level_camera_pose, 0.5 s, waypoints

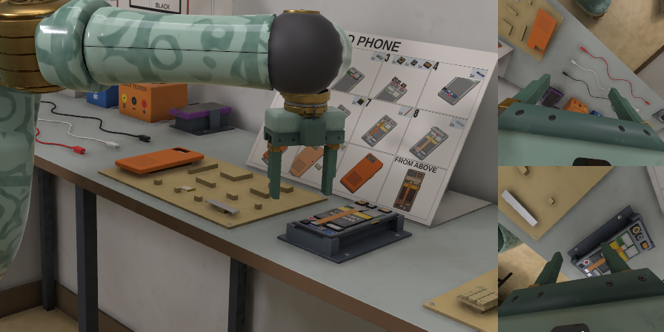R 93 365 1122, 1 100 0, 96 -1 29, 73. L -306 122 1540, 1 100 0, -93 1 37, 110. Camera 429, 1 29 96, 100 -4 0
R523591530501600500596499529073 L423530635501600500407501537110

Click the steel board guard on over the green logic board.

R504592541500600500595500469073 L423531635
